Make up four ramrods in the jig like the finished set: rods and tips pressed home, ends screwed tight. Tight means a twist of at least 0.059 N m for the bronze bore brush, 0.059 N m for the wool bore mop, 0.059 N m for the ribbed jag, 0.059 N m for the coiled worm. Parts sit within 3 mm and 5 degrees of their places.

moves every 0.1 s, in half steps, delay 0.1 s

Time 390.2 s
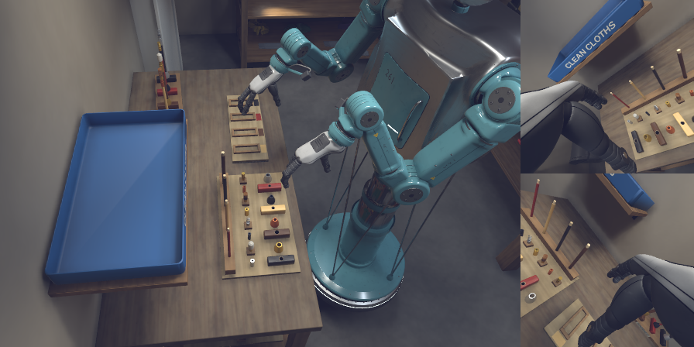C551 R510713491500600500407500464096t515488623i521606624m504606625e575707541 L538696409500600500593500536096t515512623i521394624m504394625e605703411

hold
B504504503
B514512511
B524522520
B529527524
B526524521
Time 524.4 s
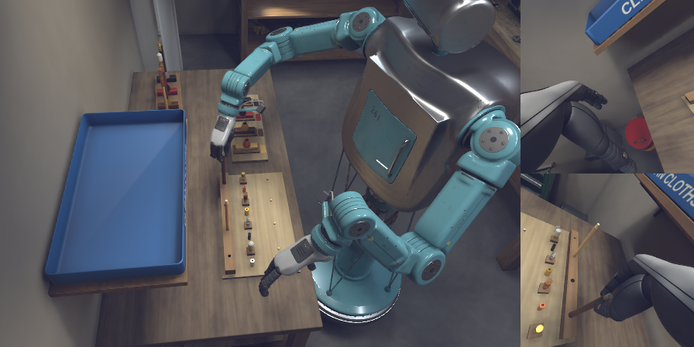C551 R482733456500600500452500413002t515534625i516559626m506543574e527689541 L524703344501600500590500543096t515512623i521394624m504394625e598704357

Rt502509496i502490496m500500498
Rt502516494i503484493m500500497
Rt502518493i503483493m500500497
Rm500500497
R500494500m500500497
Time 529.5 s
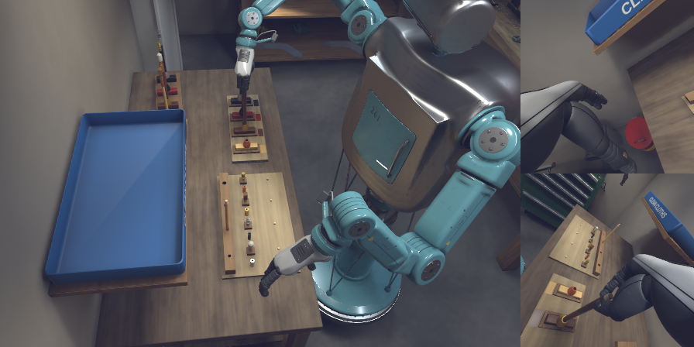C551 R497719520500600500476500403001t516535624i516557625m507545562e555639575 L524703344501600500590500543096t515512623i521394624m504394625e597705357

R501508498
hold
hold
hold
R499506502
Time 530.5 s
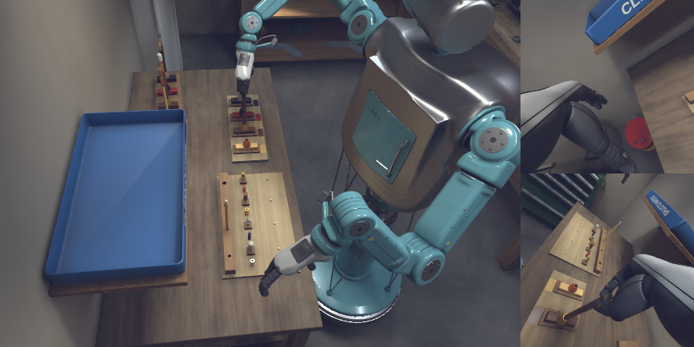C551 R497724520498600499476499403001t516535624i516557625m507545562e555641575 L524703344501600500590500543096t515512623i521394624m504394625e597705357

hold
R500502500499500502500
hold
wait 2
R498500499499500502500
hold
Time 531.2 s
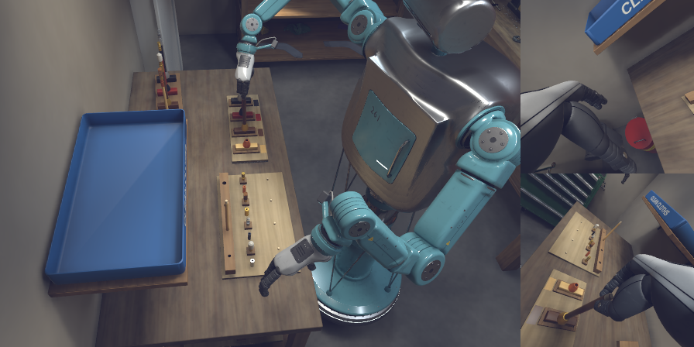C551 R497725521497600498476497403001t516535624i516557625m507545562e554642575 L524703344501600500590500543096t515512623i521394624m504394625e597705357

hold
hold
R500500500499500502500
R498500499
R498500499499500502500
hold
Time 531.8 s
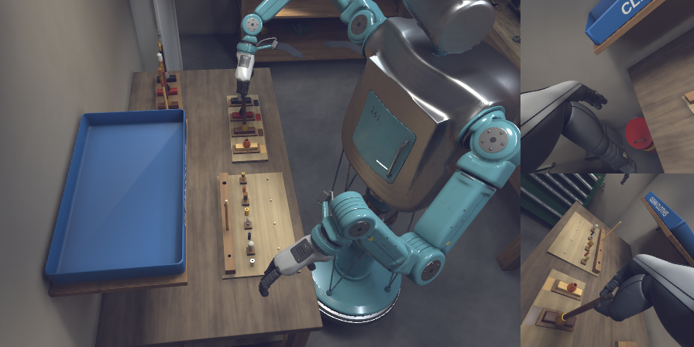C551 R496725520496600497476496403001t516535624i516557625m507545562e555642575 L524703344501600500590500543096t515512623i521394624m504394625e597705357

hold
R500500500499500502500
hold
R498500499499500502500
hold
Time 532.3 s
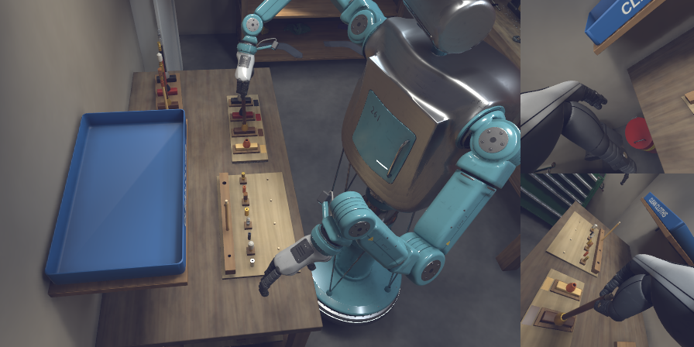C551 R496725520494600497476495403001t516535624i516558626m507545562e555642575 L524703344501600500590500543096t515512623i521394624m504394625e597705357

hold
hold
hold
R500500500499500502500
hold
hold
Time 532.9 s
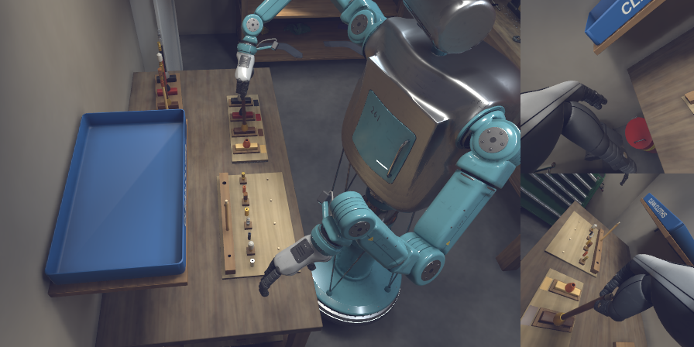C551 R496725520493600496476495403001t516535624i516558626m507545562e555642575 L524703344501600500590500543096t515512623i521394624m504394625e597705357

R503498504505500494500
R508498506509500487500
hold
R502502501502502496500
R500500500501500498500
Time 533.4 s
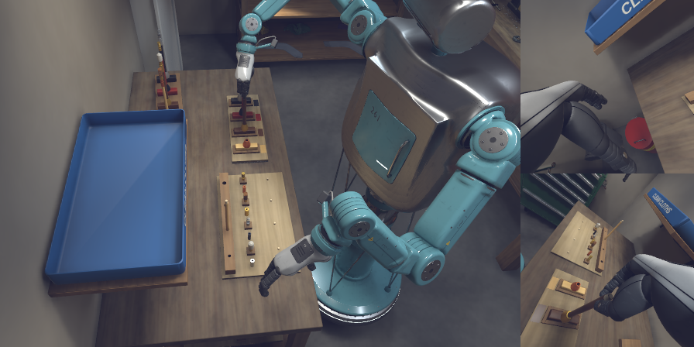C551 R497725521499600500475500403001t516535624i516557625m507545562e554641575 L524703344501600500590500543096t515512623i521394624m504394625e597705357

Rt500507498i501491497
hold
hold
R502502501
R502504501499500502500
R501506498
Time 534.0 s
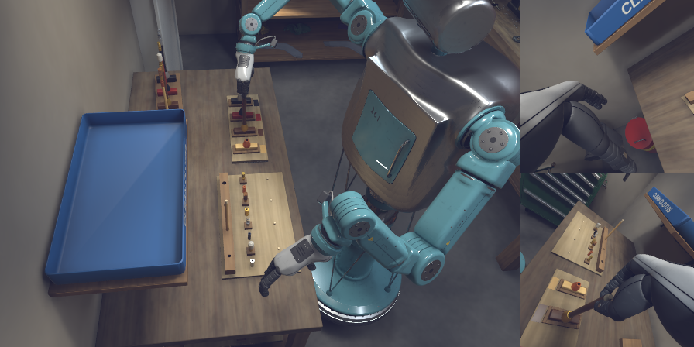C551 R497725521500600500475500403002t516535624i516557625m507545562e554642575 L524703344501600500590500543096t515512623i521394624m504394625e597705357

R501506498
R500508500
R500508500
R500506500
R500504500
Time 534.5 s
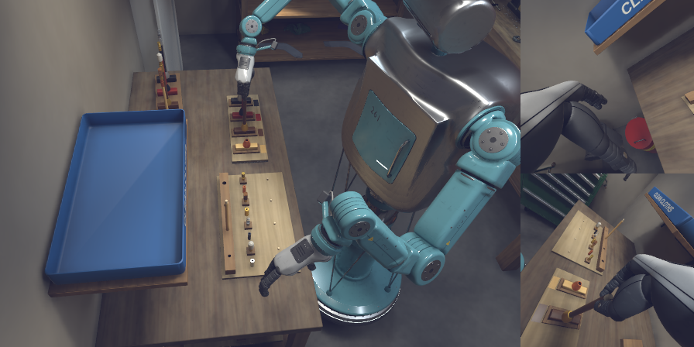C551 R497727521499600500476500403002t516535624i516557625m507545562e554642575 L524703344501600500590500543096t515512623i521394624m504394625e597705357

hold
R500502500
hold
hold
R500504500
R500508500
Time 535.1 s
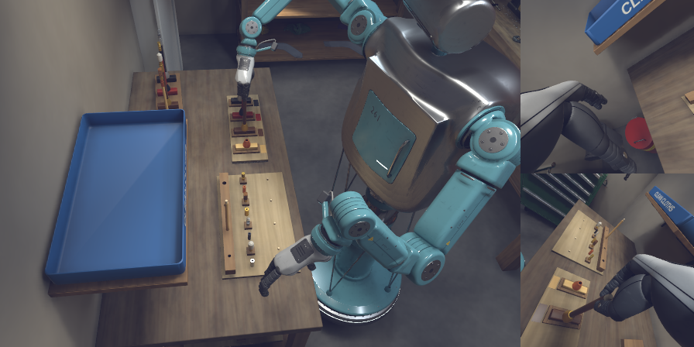C551 R497728521499600500475500403002t516535624i516557625m507545562e553643575 L524703344501600500590500543096t515512623i521394624m504394625e597705357

R500510500
R500508500
R500506500
R500506500
hold
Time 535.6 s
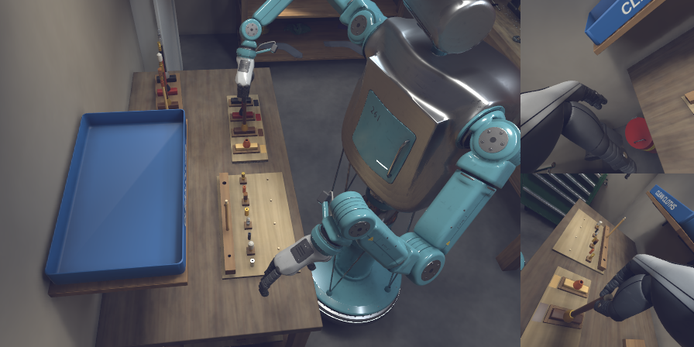C551 R497730521499600500475500403002t516535624i516557625m507545562e553644575 L524703344501600500590500543096t515512623i521394624m504394625e597705357

Rt500508498
Rt500510497i502489496
Rt500512496i502487495
Rt501509497i502490496
Rt500503499i500497499
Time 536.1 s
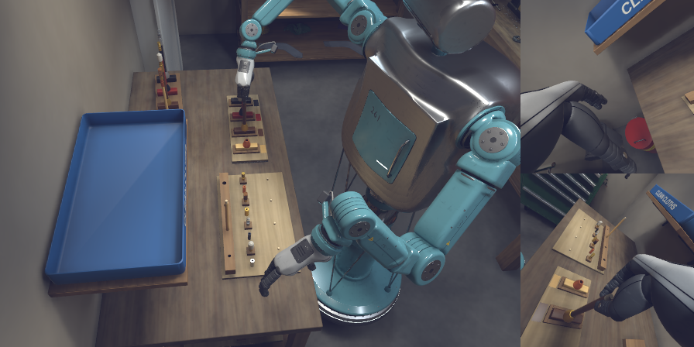C551 R497730521499600500475500403001t515535624i516556625m507545562e553644575 L524703344501600500590500543096t515512623i521394624m504394625e598705357

Rt500499500i500501500
R502500501t500499500i499502500
Rt501498500i500502500
R500500500t501498500i500503500
Rt500494500i499506500m500500502
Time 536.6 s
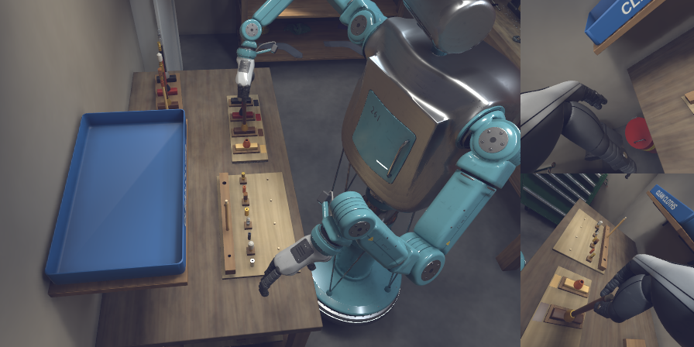C551 R497730521499600500475500403005t515533624i516559625m507545562e553644575 L524703344501600500590500543096t515512623i521394624m504394625e597705357

Rt499489500i499512500m500497504
Rt500491500m500499504
Rt500494500m500499507
Rm500500506
Ri500501500m500500506
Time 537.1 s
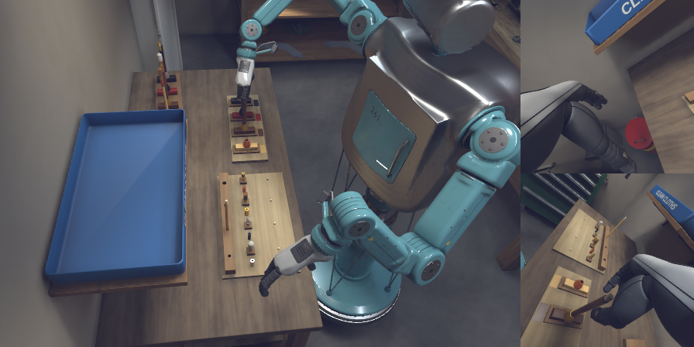C551 R497730521499600500475500403020t515522624i515571625m507544569e553644575 L524703344501600500590500543096t515512623i521394624m504394625e597705357

Rm500500503
Rm500500502
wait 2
R500498500
R500496500
R500492500
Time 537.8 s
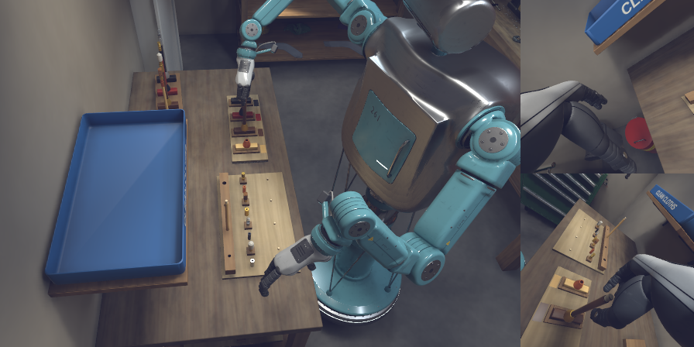C551 R497730521499600500475500403021t515522624i515572625m507543573e553644575 L524703344501600500590500543096t515512623i521394624m504394625e597705357

R500478500
R499464502
R503456513
R505456521
R506470528
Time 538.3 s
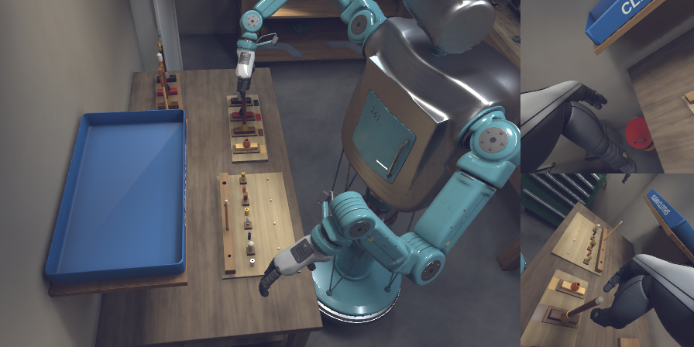C551 R498722523499600500475500403021t515522624i515572625m507543573e555640575 L524703344501600500590500543096t515512623i521394624m504394625e597705357

R506490528
R503500517
hold
R500500500
hold
R500502500
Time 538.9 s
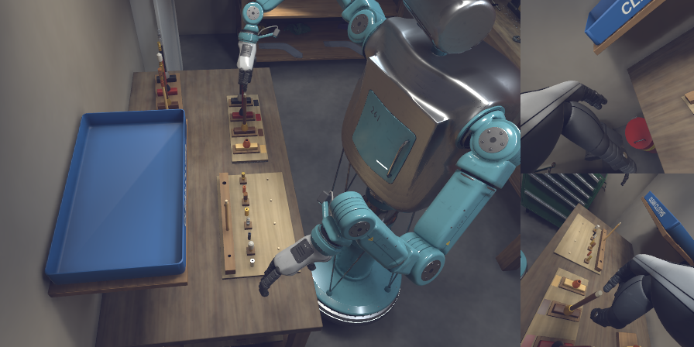C551 R499719527499600500475500403021t515522624i515572625m507543573e559637576 L524703344501600500590500543096t515512623i521394624m504394625e597705357

R502508501
R502512501
R500512500
R500512500
R500512500
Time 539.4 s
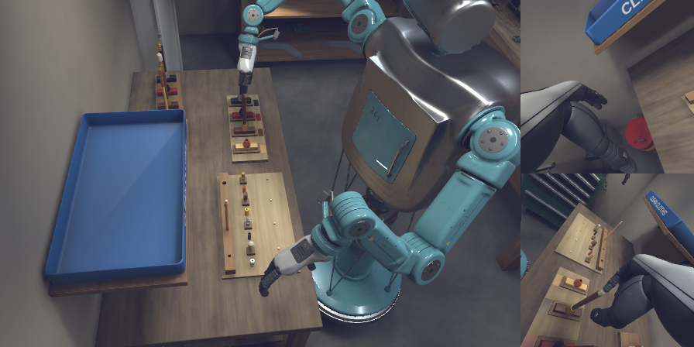C551 R499721527499600500476500403021t515522624i515572625m507543573e558637576 L524703344501600500590500543096t515512623i521394624m504394625e597705357

R500510500
R501514503
R501518503
R502522505
R502524505i500502501
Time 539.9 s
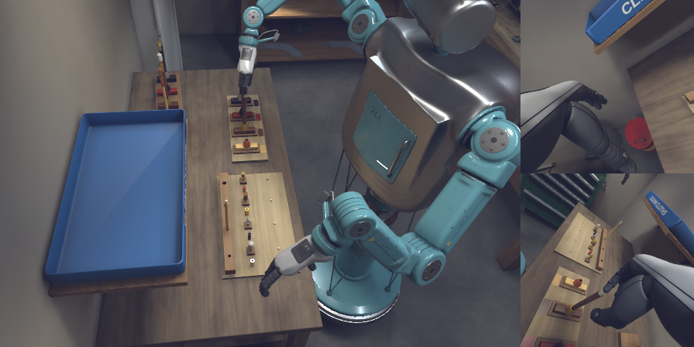C551 R499722527498600499475498403020t515522624i515570624m507543573e558638576 L524703344500600500590500543096t515512623i521394624m504394625e598705357

R502528505i500503502
R504532506i500504502
R503534508
R504536509i500506502
R504538509
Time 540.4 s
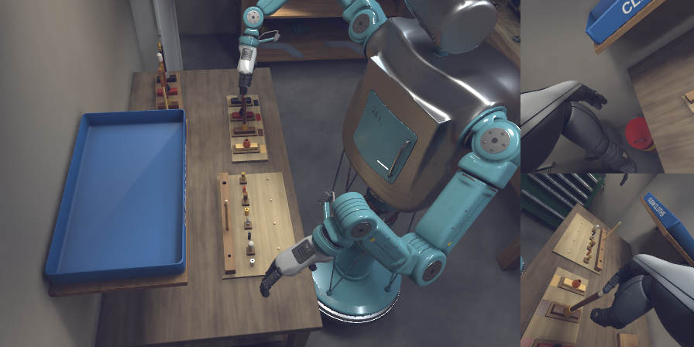C551 R498723527497600497475497403019t515522624i515569624m507543573e558639576 L525703343500600500590500543096t515512623i521394624m504394625e598705357

Ri500507502
hold
R495504502500500500500i499508502
hold
Ri499505501
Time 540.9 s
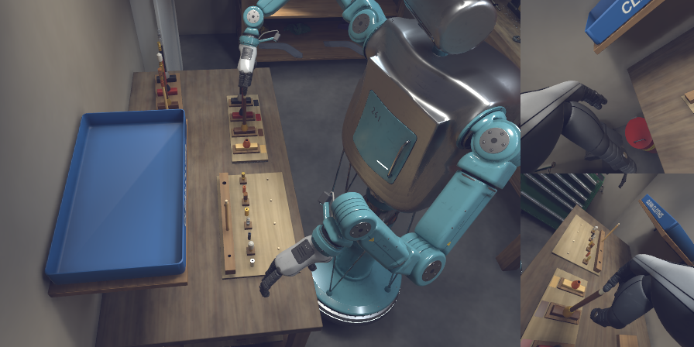C551 R498722527497600495475494403023t515522624i515575626m507543574e558639576 L524703344501600500590499543096t515512623i521394624m504394625e598705357

Ri500498500
Ri500496499
Ri500495499 L500502500
R499500502
hold
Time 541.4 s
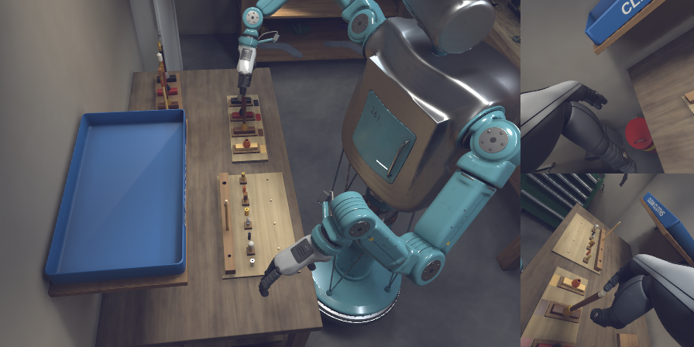C551 R498723527497600497475496403022t515521624i515573626m507543574e558639576 L524703344501600500590500543096t515512623i521394624m504394625e598705357

hold
R504500502504500497500
R505500503507500495500
R506492501506500496500
R503482499
